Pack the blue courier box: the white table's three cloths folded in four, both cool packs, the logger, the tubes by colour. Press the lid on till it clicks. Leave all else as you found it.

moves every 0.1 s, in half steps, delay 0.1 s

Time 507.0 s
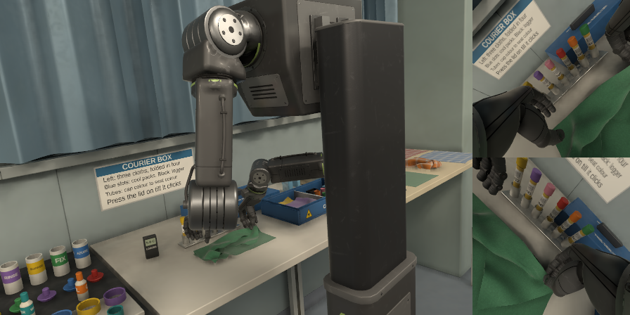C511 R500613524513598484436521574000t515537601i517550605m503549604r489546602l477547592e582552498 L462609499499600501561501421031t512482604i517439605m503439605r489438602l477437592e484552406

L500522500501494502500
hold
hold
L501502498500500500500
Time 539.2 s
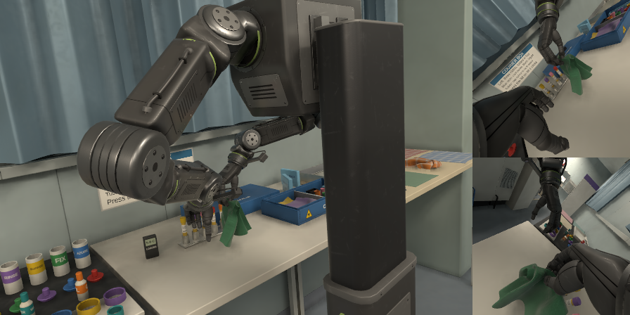C511 R485582502495600496422493438000t512537602i518550605m504550605r489545602l477546592e571525548 L470587461496599513527514405056t513495605i518426605m503426605r489426603l477424591e460520364

hold
hold
hold
hold
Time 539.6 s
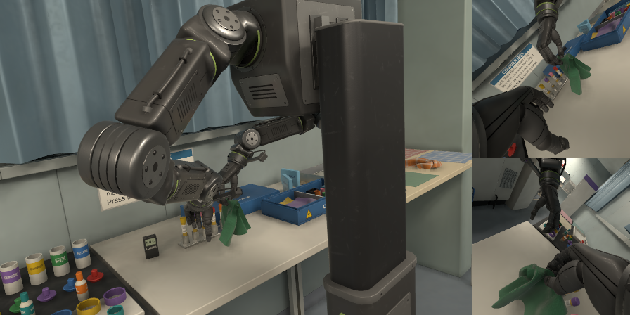C511 R485582502494600496422493438000t512537602i518550605m504550605r489545602l477546592e571525548 L470587461496599513527514405056t513495605i518426605m503426605r489426603l477424591e460520364

hold
hold
hold
hold
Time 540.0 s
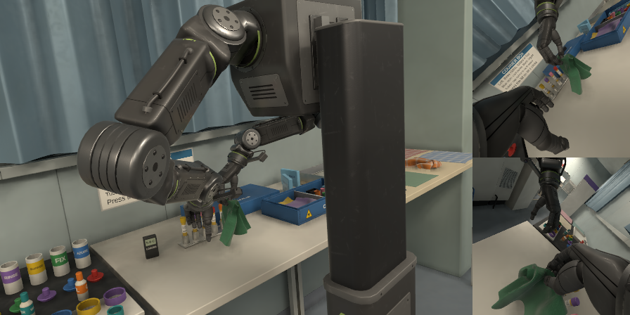C511 R485582502494600496422493438000t512537602i518550605m504550605r489545602l477546592e571525548 L470587461496599513527514405056t513495605i518426605m503426605r489426603l477424591e460520364

hold
R502500499
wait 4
R503498491
R507498481
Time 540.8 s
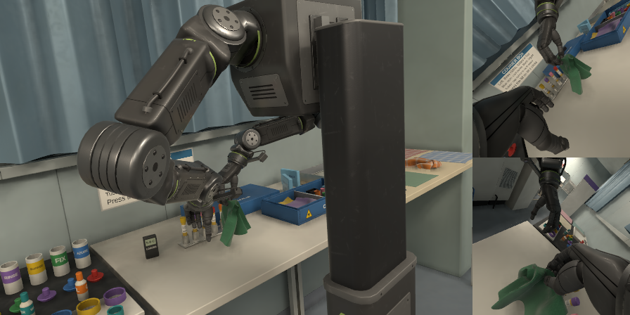C511 R485582502494600496422493438000t512537602i518550605m504550605r489545602l477546592e571525548 L470587461496599513527514405056t513495605i518426605m503426605r489426603l477424591e460520364

R509500468
R512502457498500501500
R517506453
R521510454497500503500
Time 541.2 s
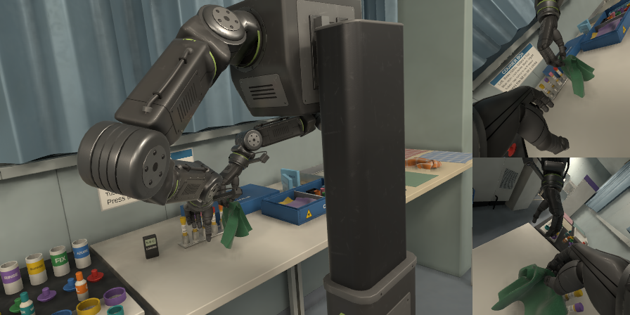C511 R486582496494600495422492438000t512537602i518550605m504550605r489545602l477546592e571527546 L470587461496599513527514405056t513495605i518426605m503426605r489426603l477424591e460520364

R525524459
R527536465497500505500
R523546478
R517548493497500505500
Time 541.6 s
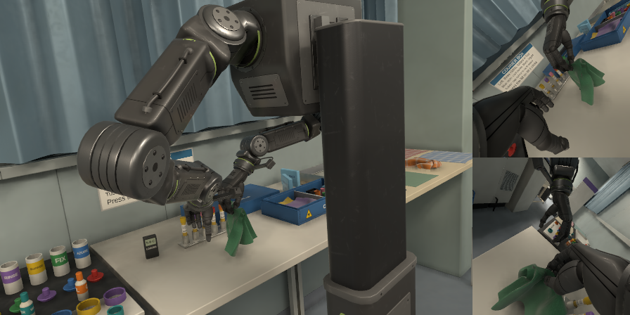C511 R489587491492600494422490438000t512537602i518550605m504550605r489545602l477546592e574531543 L470587461496599513527514405056t513495605i518426605m503426605r489426603l477424591e460520364

R513546515495500506500
R511544530495500506500
R512542545495500506500
R514540552495500506500
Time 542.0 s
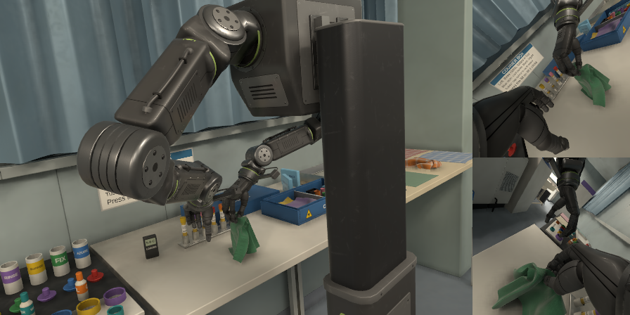C511 R491594494490599492423487438000t512537602i518550605m504550605r490545602l477546592e576530543 L470587460496599513527514405056t513495605i518426605m503426605r489426603l477424591e460520364

R513536555495500506500
R512536553495500506500
R512534553495500506500
R512534553495500506500
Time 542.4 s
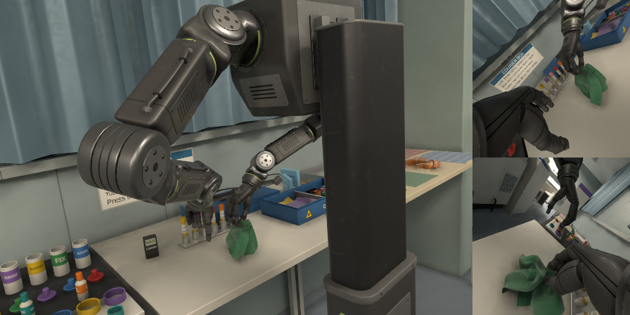C511 R493600502487598489423483438000t512537602i518550605m504550605r490545602l477546592e576527546 L470587461496599513527514405056t513495605i518426605m503426605r489426603l477424591e460520364

R513532555497500505500
R513530555497500505500
R514526554497500505500
R516524554497500505500
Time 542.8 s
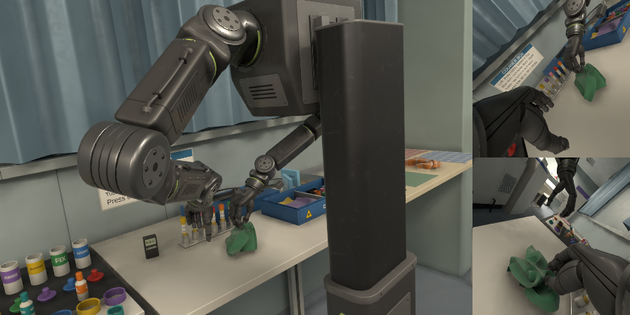C511 R494605511484598487424480438000t512537602i518550605m504550605r490545602l477546592e577526547 L470587461496599513527514405056t513495605i518426605m503426605r489426603l477424591e460520364

R520522552497500505500
R522520552
R527518553499502504500
R528516552499502502500
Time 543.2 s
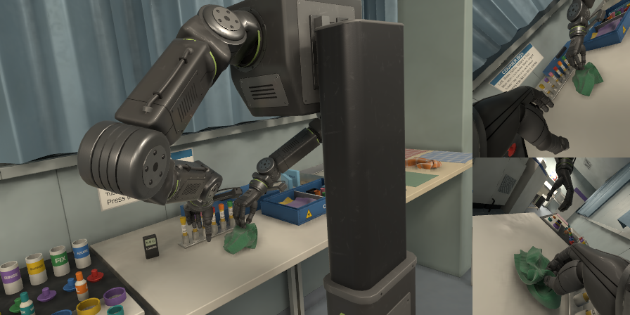C511 R497608519482597486424477439000t512537602i518550605m504550605r490545602l477546592e581529544 L470587461496599513527514405056t513495605i518426605m503426605r489426603l477424591e460520364

R532514549499502502500e522502495
R530510545499502502500
R526506538
R519504530
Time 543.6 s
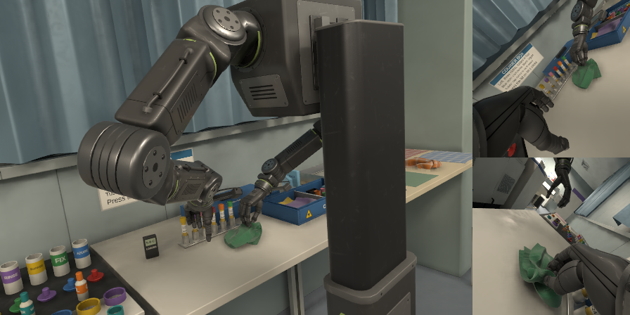C511 R501610526481597485424476440000t512537602i518550605m504550605r490545602l477546592e584529543 L470587461496599513527514405056t513495605i518426605m503426605r489426603l477424591e460520364

R513502517500502500500
hold
hold
hold
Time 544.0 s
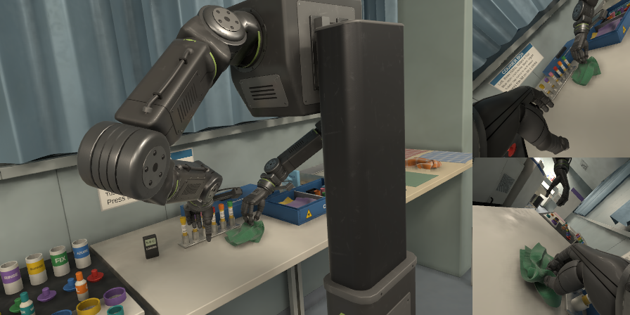C511 R503611529481597485423476441000t512537602i518550605m504550605r490545602l477546592e585529543 L470587461496599513527514405056t513495605i518426605m503426605r489426603l477424591e460520364

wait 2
R502498499 L502504499
Re505504509 L502514499e500514500
Re508508514 L501526498e500526500
R501498498e514514519 L501536498e498538501
Re515516521 L501540498e498544501
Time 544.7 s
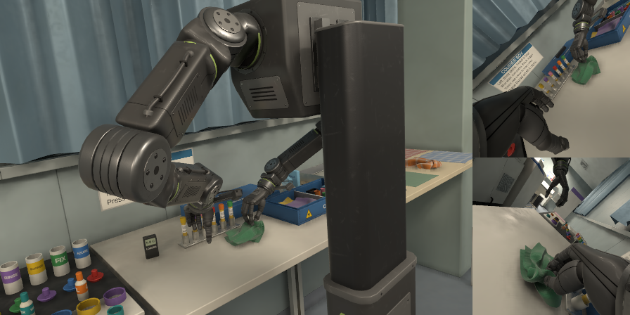C511 R503611529481597485423476441000t512537602i518550605m504550605r490545602l477546592e586530545 L470589461496599513527514405056t513495605i518426605m503426605r489426603l477424591e460523364

Re514518519 L502542499e498546501
R501500498e513518517 L502540499e500542500
Re510514512 L502532499e500534500
L501522498e500522500
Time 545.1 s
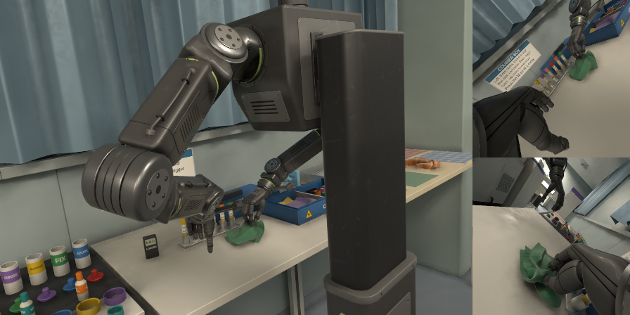C511 R503611529481597485423476441000t512537602i518550605m504550605r490545602l477546592e588532548 L470596461496599513527514405056t513495605i518426605m503426605r489426603l477424591e460530364

hold
hold
hold
R502500499
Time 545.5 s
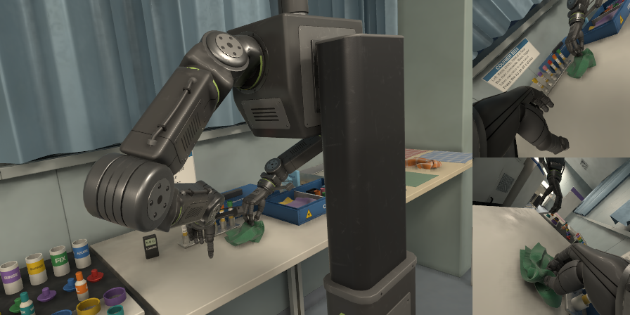C511 R503611529481597485423476441000t512537602i518550605m504550605r490545602l477546592e589533548 L470598460496599513527514405056t513495605i518426605m503426605r489426603l477424591e460531364

R507500502
R514502504
R524502509
R534504515
R542504521
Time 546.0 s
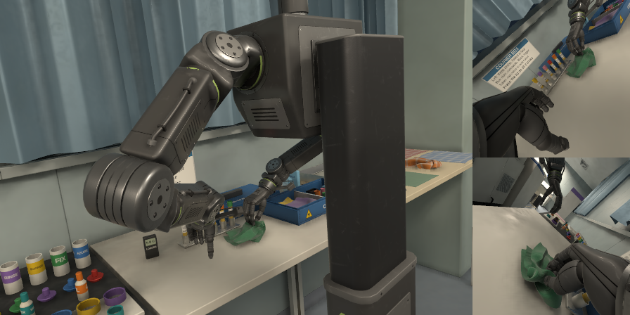C511 R505611530481597485423476441000t512537602i518550605m504550605r490545602l477546592e591533548 L470598460496599513527514405056t513495605i518426605m503426605r489426603l477424591e460531364

R547504523
R549502525
R548500527
R546500528
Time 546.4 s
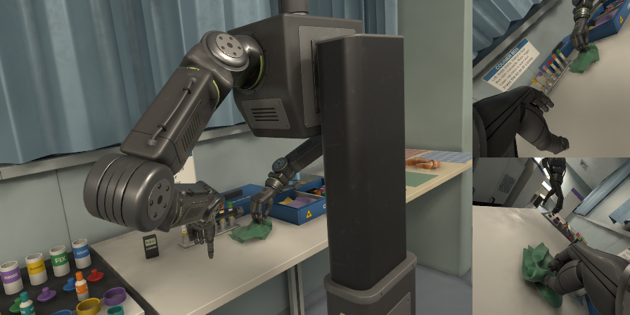C511 R512612533481597485423476441000t512537602i518550605m504550605r490545602l477546592e596531547 L470598460496599513527514405056t513495605i518426605m503426605r489426603l477424591e460531364

R544500526
R536500521
R528498517
hold
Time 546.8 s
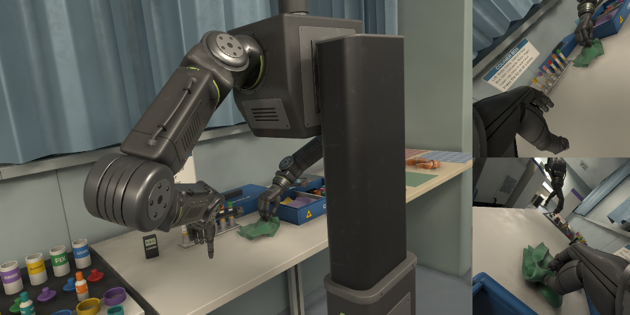C511 R518612537481597485423476441000t512537602i518550605m504550605r490545602l477546592e600530546 L471598460496599513527514405056t513495605i518426605m503426605r489426603l477424591e460531364

hold
hold
R502500499
hold
hold
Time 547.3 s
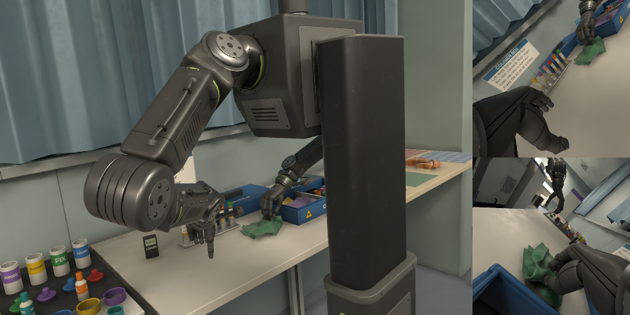C511 R520612538481597485423476441000t512537602i518550605m504550605r490545602l477546592e600530546 L471598460496599513527514405056t513495605i518426605m503426605r489426603l477424591e460531364

R500492500
R500482500
R501466504
R504454505502502499500e515466514
R505448509
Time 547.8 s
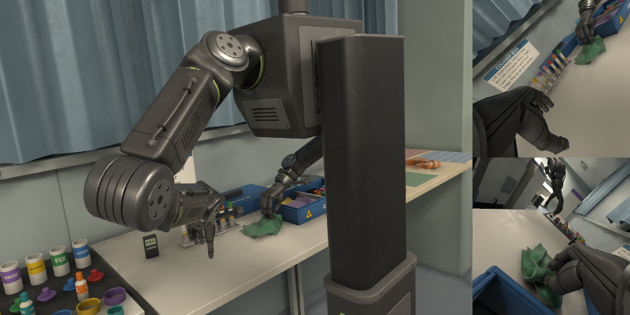C511 R520609539481597485423476441000t512537602i518550605m504550605r490545602l477546592e602527547 L471598460496599513527514405056t513495605i518426605m503426605r489426603l477424591e460531364

R508448512500502500500
R515450521
R523454528499500502500
R532460536497500505500
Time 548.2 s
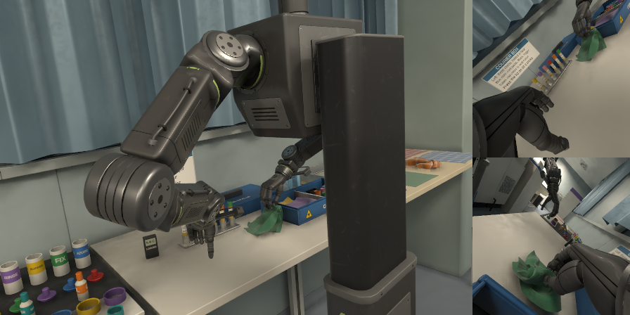C511 R521601541481597486423476441000t512537602i518550605m504550605r490545602l477546592e605521549 L471598460496599513527514405056t513495605i518426605m503426605r489426603l477424591e460531364

R540464542
R545472545497500505500
R545478545497500503500
R547486544497500503500
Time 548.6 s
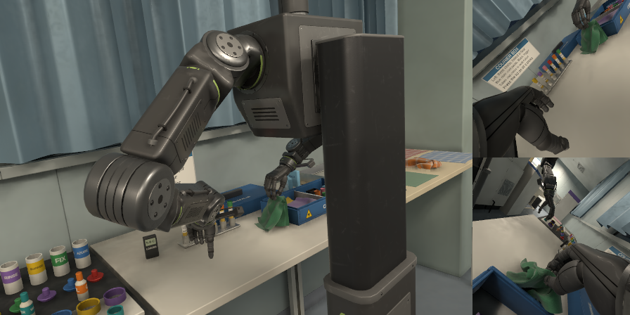C511 R527595548479596485423474442000t512537602i518550605m504550605r490545602l477546592e609518548 L471598461496599513527514405056t513495605i518426605m503426605r489426603l477424591e460531364

R544490543497500503500
R547494544
R548496542499500502500
R549496544499500502500
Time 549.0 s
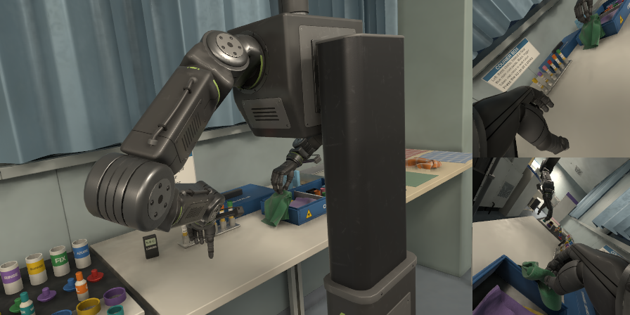C511 R534594555477596483424471442000t512537602i518550605m504550605r490545602l477546592e612516547 L471598461496599513527514405056t513495605i518426605m503426605r489426603l477424591e460531364

R549496544499500502500
R549498544497500503500e501492504
R548500542497500503500
R550506541497500503500
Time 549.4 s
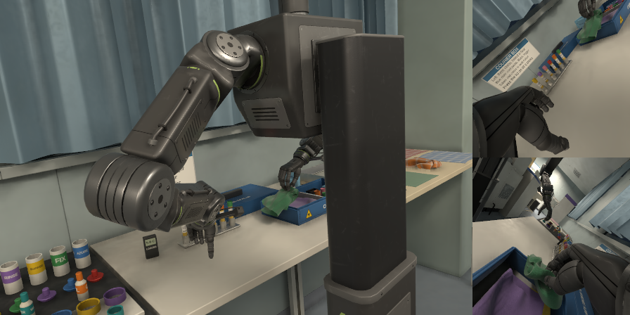C511 R541594562476595482424469442000t512537602i518550605m504550605r490545602l477546592e612515547 L471598461496599513527514405056t513495605i518426605m503426605r489426603l477424591e460531364

R550512541497500505500
R548518540
R545524537499500502500
R538530530
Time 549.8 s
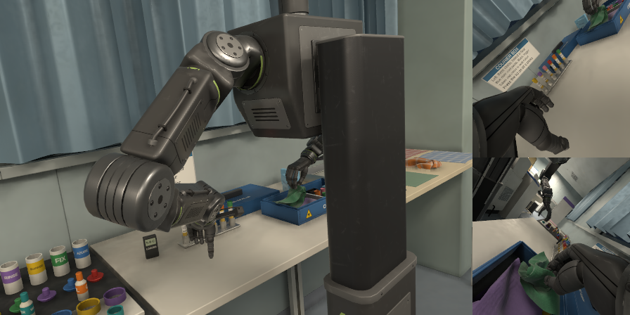C511 R549596568473594480425467443000t512537602i518550605m504550605r490545602l477546592e611517547 L471598461496599513527514405056t513495605i518426605m503426605r489426603l477424591e460531364

R530534524
R524532518500500500500
R516528512
hold
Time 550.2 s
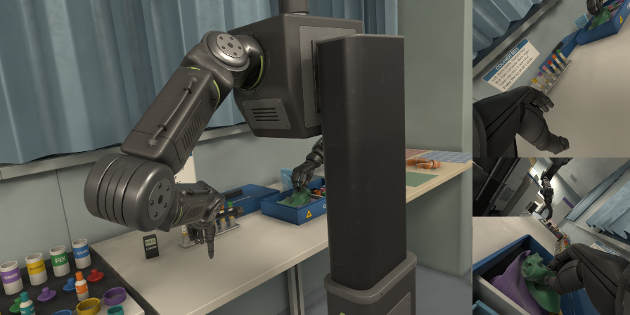C511 R554601573473594480425466443000t512537602i518550605m504550605r490545602l477546592e607521547 L471598461496599513527514405056t513495605i518426605m503426605r489426603l477424591e460531364

hold
hold
hold
hold
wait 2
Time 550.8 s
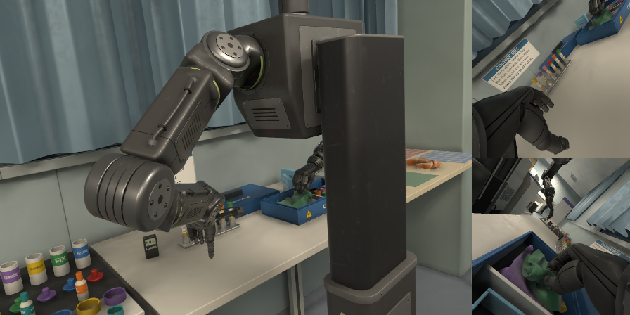C511 R554603573473594480425466443000t512537602i518550605m504550605r490545602l477546592e607522547 L471598461496599513527514405056t513495605i518426605m503426605r489426603l477424591e460531364

R499500498
hold
hold
R499498498
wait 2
R496492495502500499500
R496486493503500497500
R492476488505502494500
R490468486506502492500
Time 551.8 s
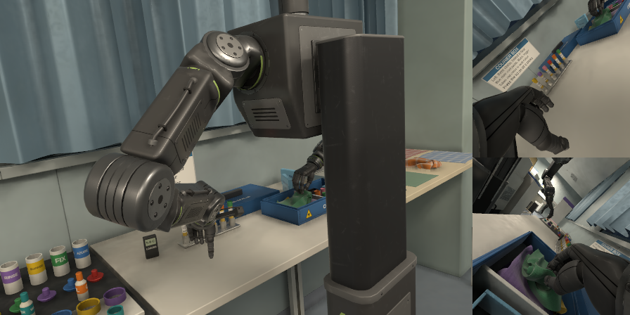C511 R554602573474595481425467443000t512537602i518550605m504550605r490545602l477546592e608521547 L471598461496599513527514405056t513495605i518426605m503426605r489426603l477424591e460531364

R484460482507502489500
R482456481507500489500
R478454477507500489500
R478454477508498491500
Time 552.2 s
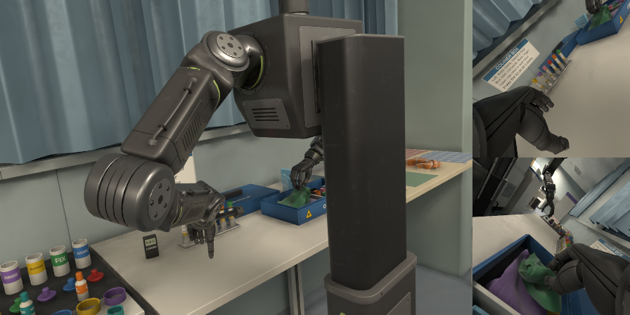C511 R552596571479596484423474442000t512537602i518550605m504550605r490545602l477546592e613514547 L471598461496599513527514405056t513495605i518426605m503426605r489426603l477424591e460531364

R476454476508498491500
R476454476508498491500
R473456475508498491500
R473458473508498491500
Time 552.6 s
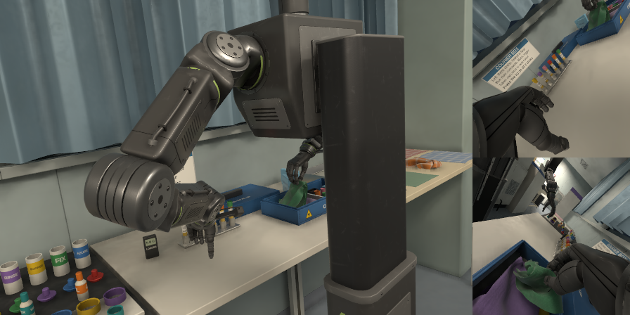C511 R548589567484598488422480440000t512537602i518550605m504550605r490545602l477546592e616509547 L471598461496599513527514405056t513495605i518426605m503426605r489426603l477424591e460531364

R470462471507498489500
R470464471507500489500
R470468470507500489500
R470474470508500491500
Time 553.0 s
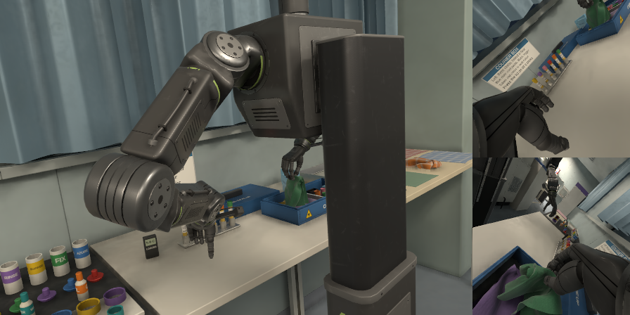C511 R544583564490599492422487439000t512537602i518549605m504550605r490545602l477546592e617505548 L471598461496599513527514405056t513495605i518426605m503426605r489426603l477424591e460531364

R475480472506500494500
R481486479505500494500
R488490487
hold
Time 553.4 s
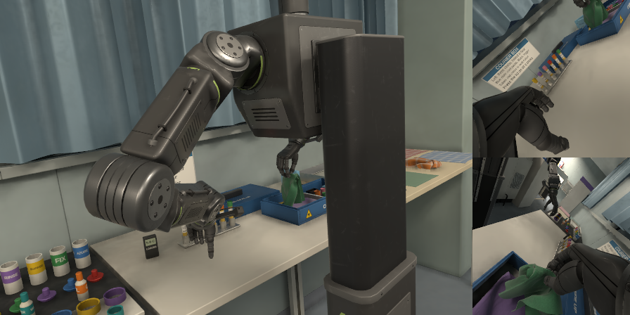C511 R540580560494600496421492439000t512537603i518549605m504550605r490545602l477546592e617505548 L471598461496599513527514405056t513495605i518426605m503426605r489426603l477424591e460531364

hold
hold
hold
hold
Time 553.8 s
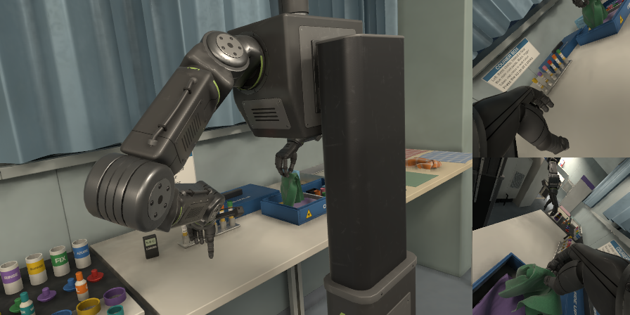C511 R539580560494600496421493439000t512537603i518549605m504550605r490545602l477546592e617505548 L471598461496599513527514405056t513495605i518426605m503426605r489426603l477424591e460531364

hold
hold
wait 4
R506498500
R512498505
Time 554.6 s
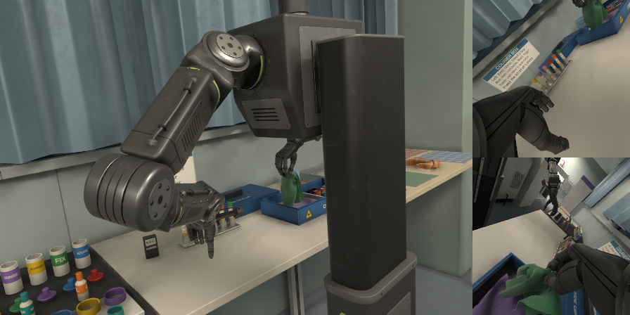C511 R539580560494600496421493439000t512537603i518549605m504550605r490545602l477546592e617505548 L471598461496599513527514405056t513495605i518426605m503426605r489426603l477424591e460531364

R521498513
R527498521
R533498526
R538498528
